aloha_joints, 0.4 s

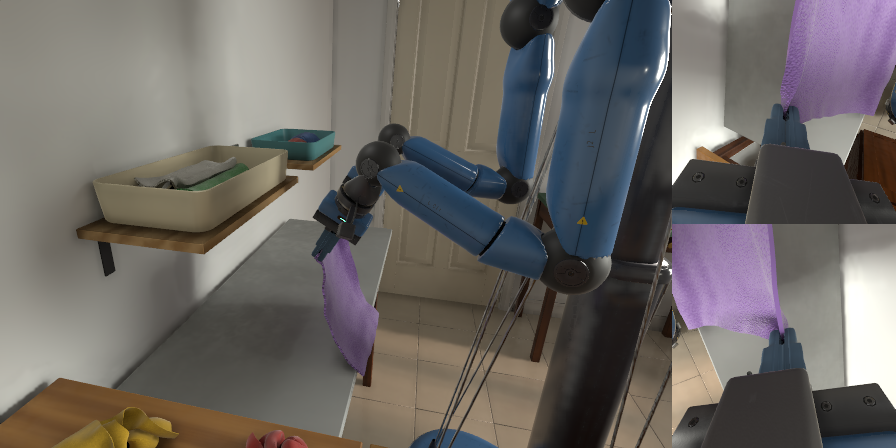R joints -14 -10 126 3 -85 -78, 454 -108 256, 49 18 -85, 87 0 50, 3. L joints -15 -10 126 3 -85 -77, 454 106 255, 48 -18 -86, -87 0 -49, 4. Torso joints 841. Base. Camera 277 789 577, 20 -92 -35, -98 -22 2
[-0.258, -0.176, 2.197, 0.049, -1.482, -1.352, 0.04, -0.251, -0.182, 2.203, 0.049, -1.475, -1.361, 0.03, 0.841, 0.000, 0.000, 0.000]

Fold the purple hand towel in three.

[-0.238, -0.132, 2.036, 0.048, -1.330, -1.376, 0.00, -0.230, -0.133, 2.041, 0.050, -1.336, -1.391, 0.00, 0.841, 0.000, 0.000, 0.000]
